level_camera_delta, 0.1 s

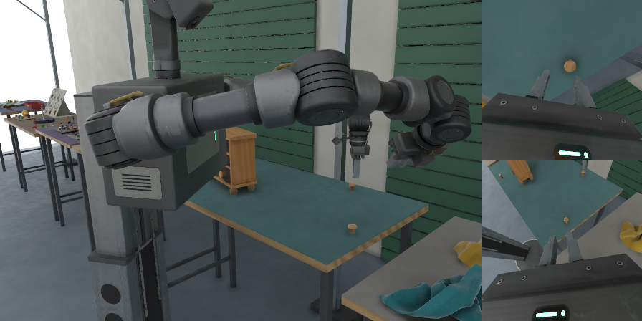R 369 283 926, -17 64 75, 98 0 21, 20. L 441 496 1504, -1 100 -2, 20 2 98, 46. Base. Camera 574, -1 27 96, 100 3 0

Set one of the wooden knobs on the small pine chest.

R500500500500500500500 L495514514502490499500 B500500500
